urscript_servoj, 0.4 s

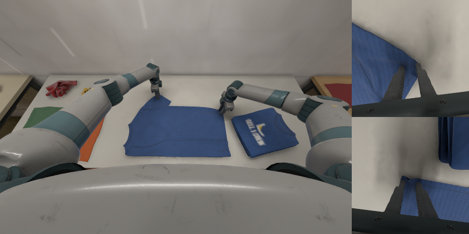R joints 55 45 -88 84 66 -66 -46, 579 -334 835, 0 0 -100, -100 1 0, 27. L joints 59 10 -80 41 67 -69 -58, 726 141 836, 1 0 -100, 100 0 1, 28. Torso joints 921. Base. Head 0 62. Camera 120 -2 1627, 47 0 -88, 0 -100 0
servoj([0.9556, 0.7800, -1.5302, 1.4576, 1.1550, -1.1442, -0.8023]) # right
rq_move(201) # right
servoj([1.0383, 0.1765, -1.4033, 0.7087, 1.1673, -1.2114, -1.0146]) # left
rq_move(200) # left
set_torso([0.921])
set_base([0.000, 0.000, 0.0000])
set_head([-0.0005, 1.0818])

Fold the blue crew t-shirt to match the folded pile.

servoj([0.9502, 0.7802, -1.5308, 1.4576, 1.1460, -1.1335, -0.7985]) # right
rq_move(211) # right
servoj([1.0348, 0.1754, -1.4039, 0.7039, 1.1667, -1.2081, -1.0172]) # left
rq_move(212) # left
